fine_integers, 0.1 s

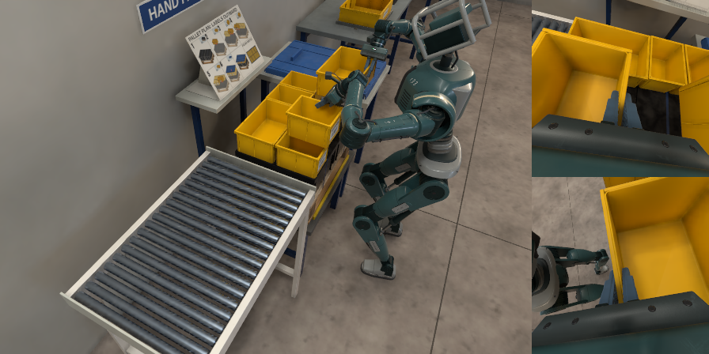R 309 -154 1070, 10 57 -82, 98 -17 0, 9. L 462 115 1041, 66 -12 -74, -17 -98 0, 9. Base. Camera 240 1429 1923, 23 -67 -71, -94 -34 1
30914,-15403,107000,-20476,-17170,-6455,900,46182,11550,104084,28656,-2508,10960,873,0,0,0

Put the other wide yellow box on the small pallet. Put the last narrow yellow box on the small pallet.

30852,-15409,107158,-20495,-17281,-6616,73,46088,11604,104203,28695,-2548,11005,73,-257,-2612,62
